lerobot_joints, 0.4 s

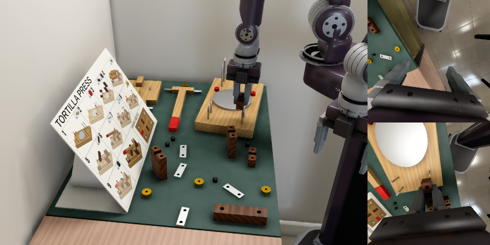R joints 54 6 45 125 6 4 -86, 191 -364 981, 1 0 -100, -44 90 0, 21. L joints -31 16 23 110 0 30 31, 350 14 1056, 0 0 -100, 0 100 0, 94. Torso joints 820. Base. Camera 1078 224 1602, -60 -57 -56, -68 73 -1
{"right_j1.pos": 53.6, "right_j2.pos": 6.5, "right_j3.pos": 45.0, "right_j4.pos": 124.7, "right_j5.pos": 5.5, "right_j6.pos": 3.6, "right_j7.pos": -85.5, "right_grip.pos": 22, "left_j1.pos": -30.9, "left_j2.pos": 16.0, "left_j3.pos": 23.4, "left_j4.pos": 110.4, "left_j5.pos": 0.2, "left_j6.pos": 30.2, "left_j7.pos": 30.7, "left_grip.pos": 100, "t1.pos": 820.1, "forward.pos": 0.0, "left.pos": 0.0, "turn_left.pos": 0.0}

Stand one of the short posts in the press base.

{"right_j1.pos": 55.9, "right_j2.pos": 5.5, "right_j3.pos": 46.2, "right_j4.pos": 125.9, "right_j5.pos": 3.5, "right_j6.pos": 2.2, "right_j7.pos": -86.7, "right_grip.pos": 0, "left_j1.pos": -31.0, "left_j2.pos": 15.6, "left_j3.pos": 23.2, "left_j4.pos": 110.5, "left_j5.pos": 0.1, "left_j6.pos": 30.7, "left_j7.pos": 30.9, "left_grip.pos": 100, "t1.pos": 816.9, "forward.pos": 0.0, "left.pos": -0.1, "turn_left.pos": 0.0}
